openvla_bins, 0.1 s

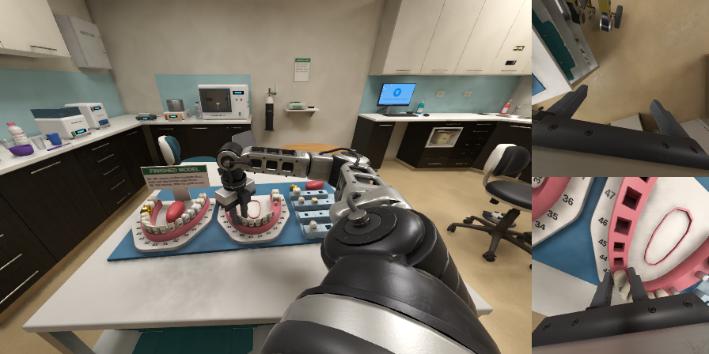R -82 128 556, 4 86 50, 66 -40 64, 27. L -444 119 -125, 0 88 47, -53 40 -75, 110. Base. Head -58 28. Camera 1287, 0 -88 -47

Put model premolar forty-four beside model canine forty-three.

128 123 125 128 128 128 77 128 128 128 128 128 128 255 128 128 128 128 128
